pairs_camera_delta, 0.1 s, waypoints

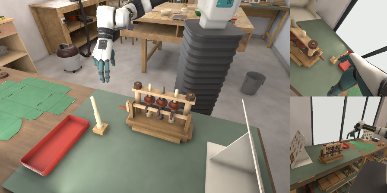R -158 -112 689, 0 69 72, -15 71 -69, 96, tips 15 -12 123, 24 105 124, 6 106 125, -10 40 66, -22 39 59. Base. Camera 607, 1 -76 -65

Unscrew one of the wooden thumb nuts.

position x=+31 y=+17 z=-15 rotation rx=+1.2 ry=+5.9 rz=+7.5 thumb thumb_x=+0 thumb_y=+0 thumb_z=+0 index index_x=-1 index_y=+0 index_z=+0 middle middle_x=-1 middle_y=+0 middle_z=+0 ring ring_x=+0 ring_y=+0 ring_z=+0 little little_x=+0 little_y=+0 little_z=+0 | base forward=+0 left=+0 turn_left=+0.0
